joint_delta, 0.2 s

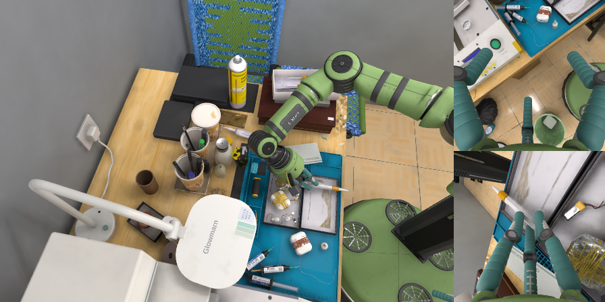R joints 59 79 -79 86 -56 95 -95, 312 -372 33, -42 57 -71, 91 23 -35, 18. L joints 56 42 -43 132 -102 73 18, 417 11 220, 28 -72 -63, -88 -45 13, 102. Torso joints 622. Camera 712 -207 949, -25 -39 -88, -81 59 -3

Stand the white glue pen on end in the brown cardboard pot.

R501501501501500501501482
